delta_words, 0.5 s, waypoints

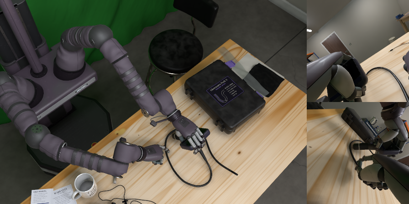R 15 1416 535, 16 98 -12, 87 -9 48, 0, tips 34 89 106, 30 119 140, 5 31 67, -8 30 61, -22 30 56. L 166 1329 565, 31 88 -37, -62 48 62, 41, tips 15 -17 138, 22 -78 139, 5 -68 139, -12 -75 136, -27 -91 119. Camera 1428, 0 86 52, 100 -1 0

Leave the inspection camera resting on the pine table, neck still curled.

R left 20 down 1 near 15 tipaway 0t501500500i500498501m500500500r500500500l500500500 L right 1 tipright 1 close 15t500461489i499523497m500503499r500505499l501503500
